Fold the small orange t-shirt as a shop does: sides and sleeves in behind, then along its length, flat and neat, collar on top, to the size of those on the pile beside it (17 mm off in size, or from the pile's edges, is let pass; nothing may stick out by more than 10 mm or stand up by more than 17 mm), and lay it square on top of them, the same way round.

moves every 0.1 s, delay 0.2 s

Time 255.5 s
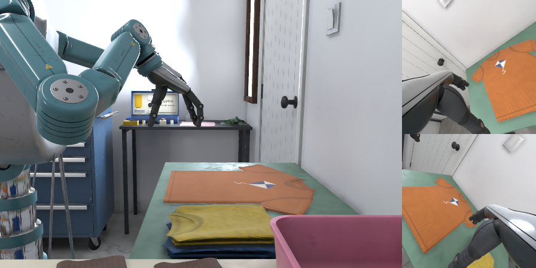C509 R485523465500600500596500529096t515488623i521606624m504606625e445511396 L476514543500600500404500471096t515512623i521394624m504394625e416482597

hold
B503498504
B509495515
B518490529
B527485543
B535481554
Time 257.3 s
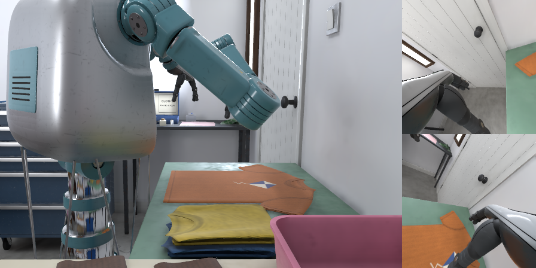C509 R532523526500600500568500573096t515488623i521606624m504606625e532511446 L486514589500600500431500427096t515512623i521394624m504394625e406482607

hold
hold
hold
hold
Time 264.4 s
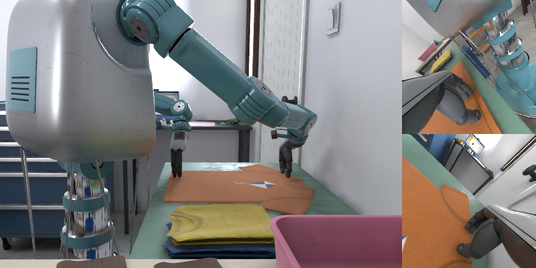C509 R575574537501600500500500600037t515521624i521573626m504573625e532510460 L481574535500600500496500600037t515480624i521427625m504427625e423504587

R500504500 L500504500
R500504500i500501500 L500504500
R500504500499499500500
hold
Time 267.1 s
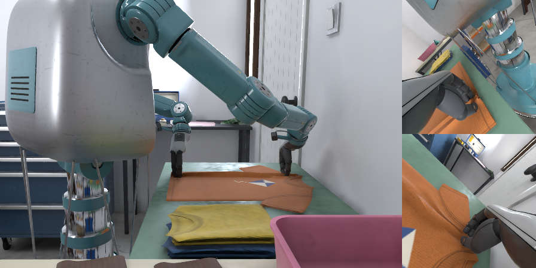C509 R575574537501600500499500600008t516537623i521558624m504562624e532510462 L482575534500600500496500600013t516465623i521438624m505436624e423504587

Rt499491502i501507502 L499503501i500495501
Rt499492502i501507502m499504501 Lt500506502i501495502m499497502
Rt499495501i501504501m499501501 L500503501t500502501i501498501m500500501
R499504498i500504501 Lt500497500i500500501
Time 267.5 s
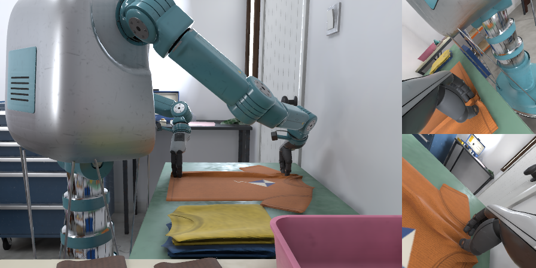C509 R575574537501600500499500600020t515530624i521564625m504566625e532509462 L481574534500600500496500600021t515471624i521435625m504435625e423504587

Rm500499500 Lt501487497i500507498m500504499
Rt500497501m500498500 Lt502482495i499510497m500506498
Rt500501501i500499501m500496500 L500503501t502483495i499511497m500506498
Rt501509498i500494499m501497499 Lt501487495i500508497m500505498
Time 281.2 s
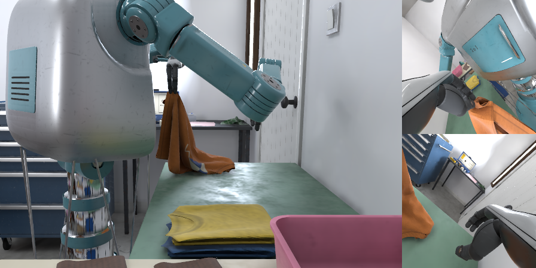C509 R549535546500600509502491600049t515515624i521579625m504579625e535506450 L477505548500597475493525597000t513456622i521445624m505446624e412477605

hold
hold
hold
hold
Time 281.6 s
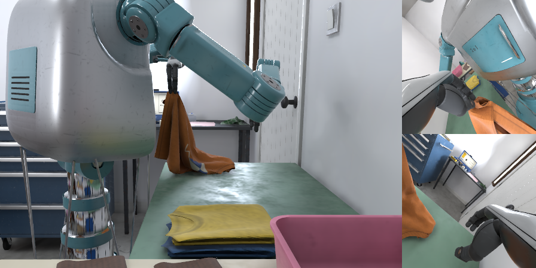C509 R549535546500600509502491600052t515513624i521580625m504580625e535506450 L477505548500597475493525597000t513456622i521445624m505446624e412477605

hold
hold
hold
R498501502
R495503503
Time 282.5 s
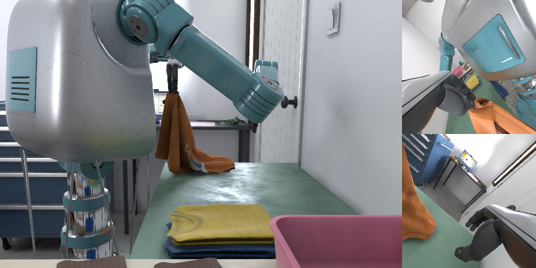C509 R546536547500600508502492600052t515513624i521580625m504580625e534508452 L477505548500597475493525597000t513456622i521445624m505446624e412477605

R486510509499502500500
R486511509
R486513509499502500500
R486513508
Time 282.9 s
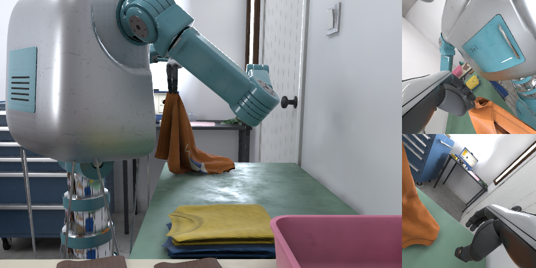C509 R541540551500600507504493600052t515513624i521580625m504580625e532511455 L477505548500597475493525597000t513456622i521445624m505446624e412477605

R486513508499502500500
R487513507
R488514506499502500500
R488514506
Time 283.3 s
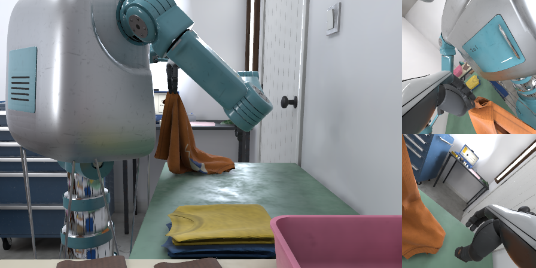C509 R534547555500600505507495600052t515513624i521580625m504580625e529514458 L477505548500597475493525597000t513456622i521445624m505446624e412477605

R489515506499501500500
R490515505499502500500
R490515504499502500500
R489516504498501500500
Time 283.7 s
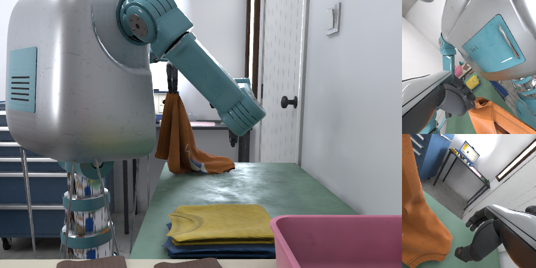C509 R530552557500600504509496600052t515513624i521580625m504580625e525517461 L477505548500597475493525597000t513456622i521445624m505446624e412477605

R490517504498501500500
R492518503498501500500
R494518502
R498517501499500499500
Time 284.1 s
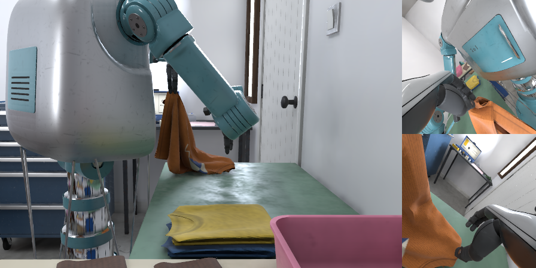C509 R525560559500600501512499599052t515513624i521580625m504580625e522520463 L477505548500597475493525597000t513456622i521445624m505446624e412477605

R499516500
R500514500
R500512500
R500510499
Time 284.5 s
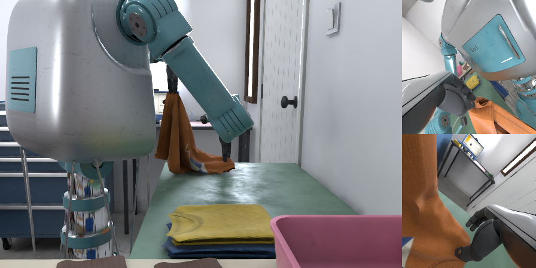C509 R524567559500600500512500599052t515513624i521580625m504580625e519521463 L477505548500597475493525597000t513456622i521445624m505446624e412477605

R500508500
R500505500
hold
R500501500
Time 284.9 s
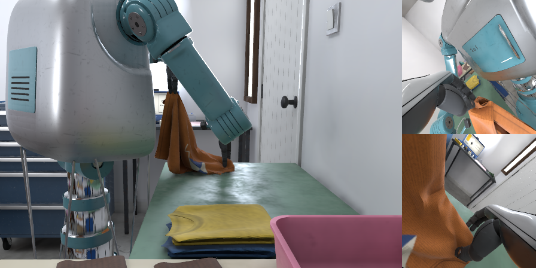C509 R524571559500600500512500599052t515513624i521580625m504580625e519522463 L477505548500597475493525597000t513456622i521445624m505446624e412477605

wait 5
Rt500502500i500499500
Rt501506500i500497500m500499500
Rt500503500m500497500
Rt500505500i500496500m500498500
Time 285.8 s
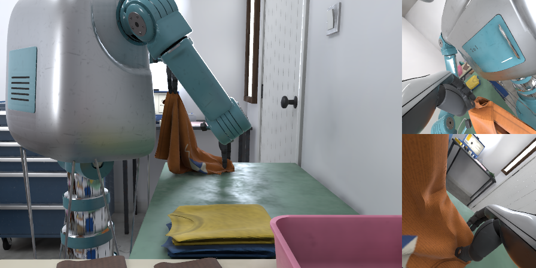C509 R524571559500600500512500599049t515515624i521579625m504580625e518522463 L477505548500597475493525597000t513456622i521445624m505446624e412477605

Rt501518497i500488498m500494499
Rt500502500i500498500m500499500
Rt501512497i500492498m500494499
R500500501t502522493i499484496m500489498
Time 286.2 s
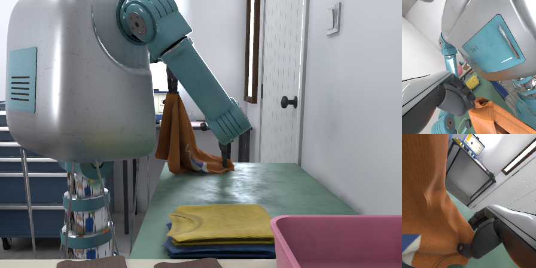C509 R524571559500600500512500599032t516526623i521570625m504575625e518522463 L477505548500597475493525597000t513456622i521445624m505446624e412477605

Rt503530489i499479494m500487497
Rt503524490i499483495m500489497
Rt502517493i500486496m500491498
Rt502517493i500484495m500494499
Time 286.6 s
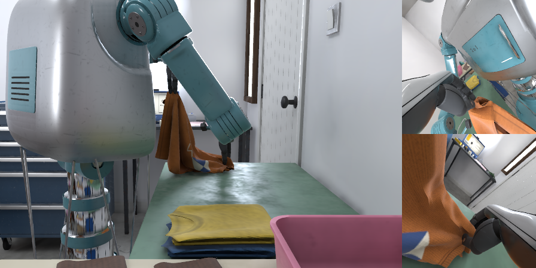C509 R524571559500600500512500599002t516544619i520560623m504561622e518522463 L477505548500597475493525597000t513456622i521445624m505446624e412477605

Rt502519491i499482493m500494499
R500501501t502520490i498481492m500494499
Rt503521490i499479492m501493499
Rt504521489m501493498
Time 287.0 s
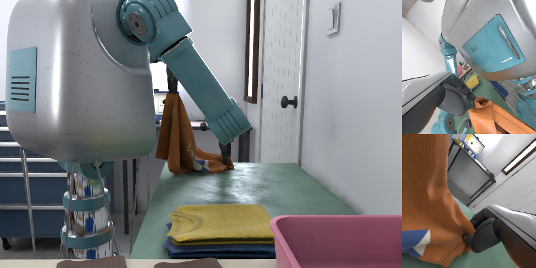C509 R524571559500600500512500599000t516545619i519560624m504558622e518522463 L477505548500597475493525597000t513456622i521445624m505446624e412477605

Rt504522489i501478491m501493498
Rt502524488i498477490m500492497
Ri498477490
hold
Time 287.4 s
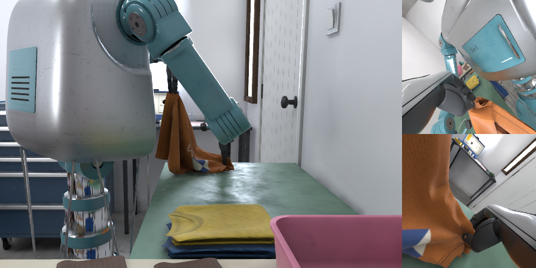C509 R524571559500600500512500599000t516545620i519559625m505556623e518522464 L477505548500597475493525597000t513456622i521445624m505446624e412477605

Rt504525487i502475489m500492497
hold
Rm501492496
Rt504526486i501474488m501492496
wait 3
R502499501m501492496 L500499501
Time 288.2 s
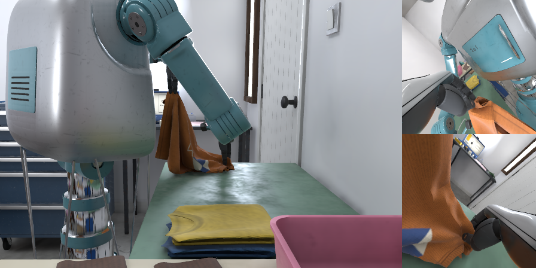C509 R524571559501600500512500599000t516545621i520559626m504554623e518522464 L477505548500597475493525597000t513456622i521445624m505446624e412477605

R503497501501500500500
R505496502 L500499502
R506495502501500500500 L500498503
R508493503502500500500 L500497505
R509493503502500500500 L500497505499500500500
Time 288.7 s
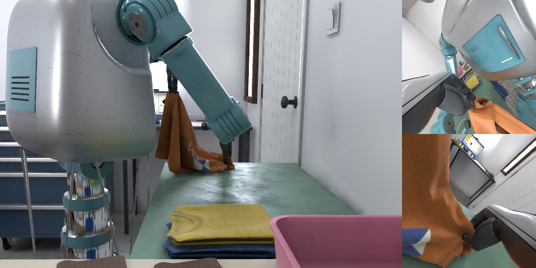C509 R526570560501600501512499599000t517545621i520559626m504554623e519521464 L477505549500597475493525597000t513456622i521445624m505446624e412477606

R510492504502500500500 L500497505
R511490504503499500500 L500497506
R512488505503499500500 L500496506
R513487505503500500500 L500496507499500500500
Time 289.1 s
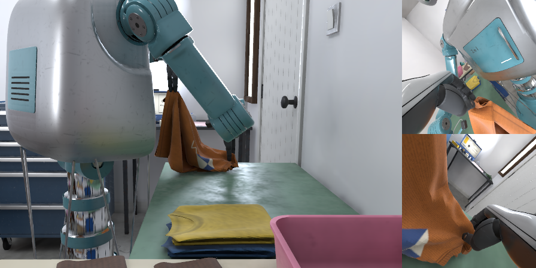C509 R530567562501600504511496599000t517545621i520559626m504554623e521520464 L477504551500597474493526596000t513456622i521445624m505446624e412476606

R514485506503500500500 L500495508
R515484506504499500500 L500495508499500500500
R514484506504499500500i499473488 L499495507499500500500
R514484505503500500500 L500495508
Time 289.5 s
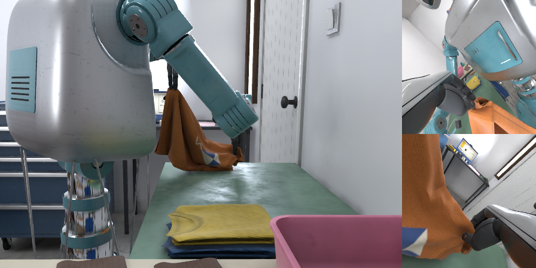C509 R536560564501600509510491599000t517545621i520560626m504554623e524517465 L477502554500596473493527596000t513456622i521445624m505446624e411476606

R514484505503500500500 L500495508
R514483506504499500500t503527485m500492496 L500495508499500500500
R514482506504499500500 L500495508
R513482505504499500500 L500495508499499500500
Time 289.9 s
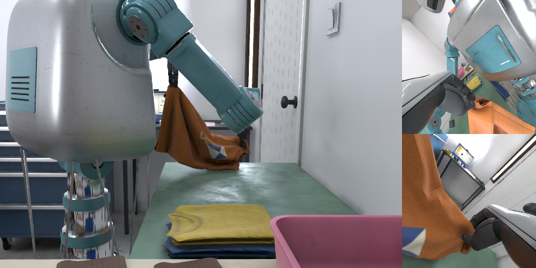C509 R542553567500599514510486599000t517545621i522559626m504553623e527514466 L476500558500596472493528596000t513456622i521445624m505446624e411475607

R513482505504499500500 L499495508
R512482505503500500500i497473487 L500495508499500500500
R512481506503500500500 L500495508
R512481505504499500500 L500496508
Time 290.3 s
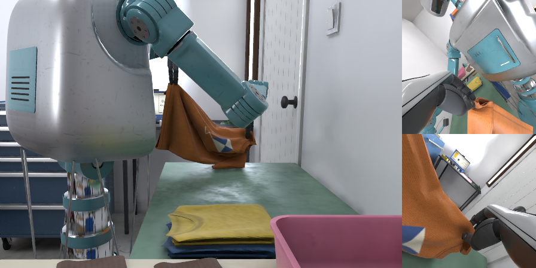C509 R548545570500598520508480598000t517545621i522559626m503552623e530511468 L476497562501595470492530595000t513456622i521445624m505446624e410474607

R512481505504499500500 L500496508499500500500
R511481505503499500500 L500495508
R511480505503499500500 L499495508
R511479505504500500500 L500495508499500500500
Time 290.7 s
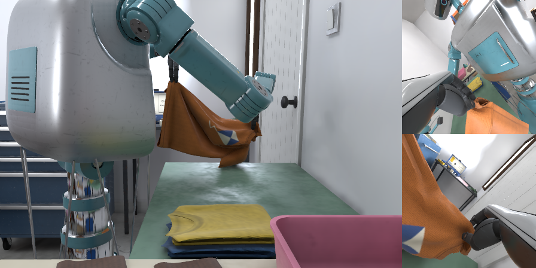C509 R553537572500597525507475597000t517545621i522559626m503552623e532508470 L477495565501595469493531595000t513456622i521445624m505446624e410474607

R511479505504500500500 L500495508
R510480505504499499500 L500495508
R509479505504499499500 L500495508499499500500
R509478505503500500500 L500495508
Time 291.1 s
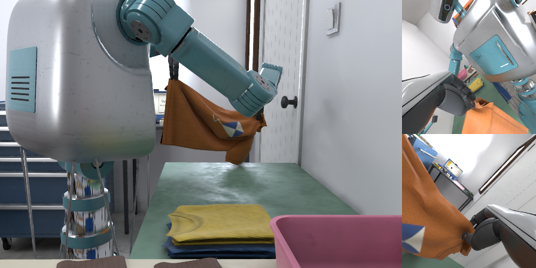C509 R557528574500595530506470595000t517545621i522559626m503552623e534504472 L476493568501595468493532594000t513456622i521445624m505446624e410473607

R509478505503500500500 L499495508499500501500
R508478505504499500500 L500495508
R508478505504499500500 L500496508499500500500e500494501
R508478504503499500500 L500496508
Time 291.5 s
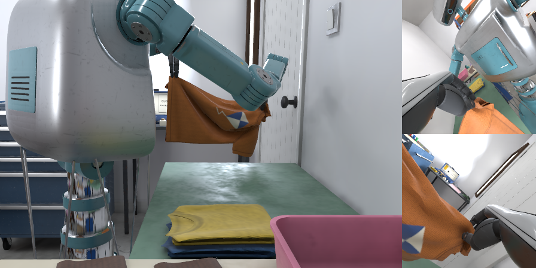C509 R561519577500594535506465594000t517545621i522559626m503552623e536500474 L476491572500594466492533594000t513456622i521445624m505446624e410472607

R507477504503499500500 L500495508
R507477505504500500500 L500495508499500500500
R507477505504500500500 L500495508
R506477505504499500500 L500495508
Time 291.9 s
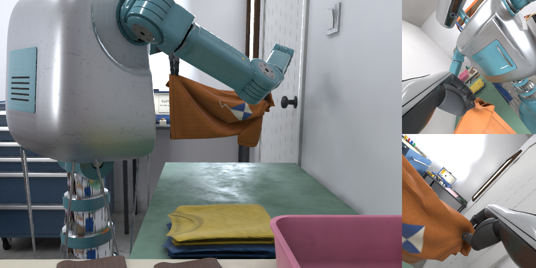C509 R565508579500591540504460591000t517545621i522559626m503552623e537496477 L476489576501594465492535593000t513456622i521445624m505446624e411470607

R505477504503499500500 L499495507499500500500
R505479504503500500500 L500496507
R504481504503500500500 L500496507
R503482503503500500500 L500496506
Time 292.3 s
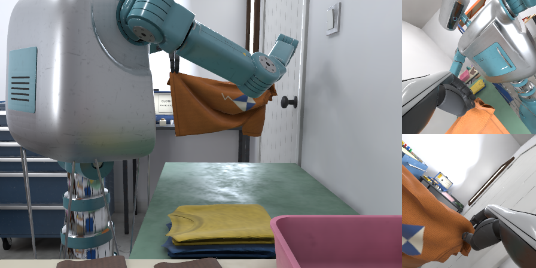C509 R567499581499590544503456590000t517545621i522559626m503552623e538492479 L476487578501593464492536593000t513456622i521445624m505446624e411469607

R503484502503499500500 L500497505499500500500
R502485502 L500497504
R502488502502500500500 L500498504
R502490502 L500498503
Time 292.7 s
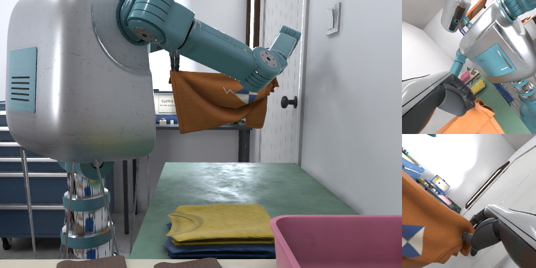C509 R568492582499588548503452588000t517545621i522559626m503552623e539489481 L476486581501593463492537593000t513456622i521445624m505446624e412468607

R501492502501500500500 L500498502
R501494501 L500499502
hold
R500499500
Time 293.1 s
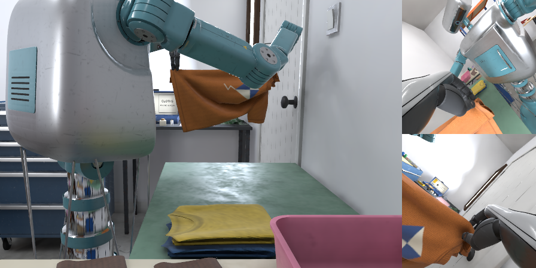C509 R569487583499587550503450587000t517545621i522559626m503552623e539487482 L476485582501593463492537593000t513456622i521445624m505446624e412467607

R500499500
hold
hold
hold
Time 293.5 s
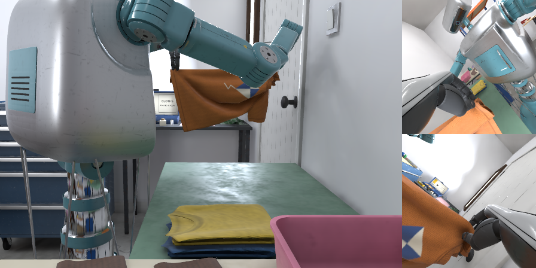C509 R569487583499587550503450587000t517545621i522559626m503552623e539487482 L476485582501593463492537593000t513456622i521445624m505446624e412467607

hold
R500503500501500500500 L500502500
R500506500 L499506500
R500510500 L499510500501500500500
R500512500 L500511500
R499514500 L500514499501500500500
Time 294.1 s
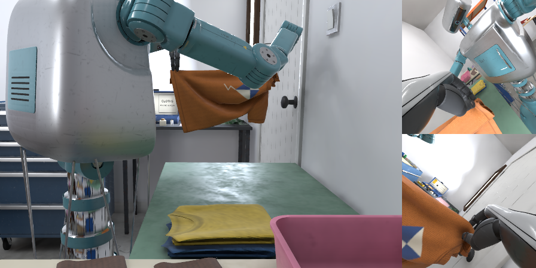C509 R569489583499586550503450586000t517545621i522559626m503552623e539489482 L476487582501593464492536593000t513456622i521445624m505446624e412469607

R499515499 L500516499502500500500
R500518499 L500518498502500500500
R500520498501500499500 L500520498502500500500
R499523498 L500522497503500500500e496506500
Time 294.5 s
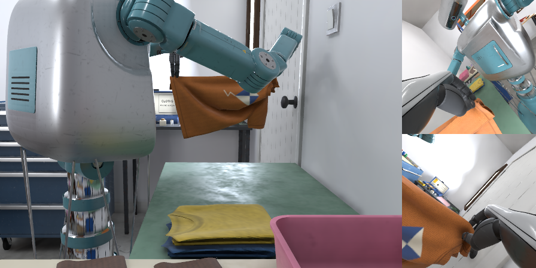C509 R569496583499586550503450586000t517545621i522559626m503552623e538492481 L476494582501594466492534594000t513456622i521445624m505446624e411472607

R500522498501499500500 L500523496503500500500e496505500
R500522497 L500523496503501500500
R500523496 L500522495503501500500
R500521494 L500521492503500500500
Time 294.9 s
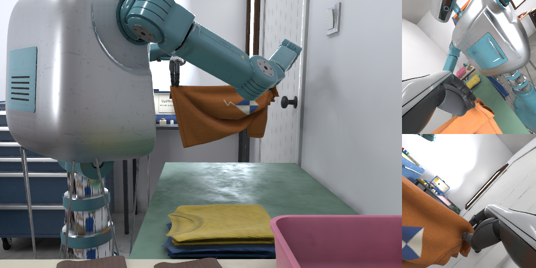C509 R569504582499586551502449586000t517545621i522559626m503552623e536497479 L476503581500595469492531595000t513456622i521445624m505446624e410475607

R500520490501500500500 L500520489503500500500
R500519486 L500519485504500500500
R501518482 L500518481504500500500
R501517479e500511478 L500516479503500500500
